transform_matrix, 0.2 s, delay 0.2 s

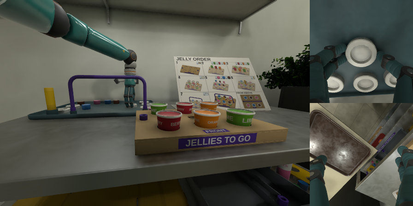R 418 -207 241, 0 0 -100, 0 100 0, 126, tips 0 -75 146, 12 74 147, -12 74 147. L 509 559 23, 0 0 -100, 75 67 0, 54, tips 0 36 146, 12 -35 147, -12 -35 147. Base. Head 43 9. Camera 164 63 121, 72 67 -16, 68 -73 0
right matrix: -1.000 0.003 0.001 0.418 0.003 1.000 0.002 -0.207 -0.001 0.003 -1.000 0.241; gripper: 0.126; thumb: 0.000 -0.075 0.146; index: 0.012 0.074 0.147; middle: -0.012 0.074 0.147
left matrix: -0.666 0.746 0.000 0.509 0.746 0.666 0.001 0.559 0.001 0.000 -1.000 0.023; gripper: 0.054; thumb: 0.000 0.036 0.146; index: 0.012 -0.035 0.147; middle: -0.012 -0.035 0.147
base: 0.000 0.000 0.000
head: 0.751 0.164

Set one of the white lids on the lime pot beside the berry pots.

left matrix: -0.666 0.746 -0.001 0.509 0.746 0.666 0.001 0.559 0.001 0.000 -1.000 0.030; gripper: 0.037; thumb: 0.000 0.021 0.143; index: 0.012 -0.023 0.145; middle: -0.012 -0.023 0.145
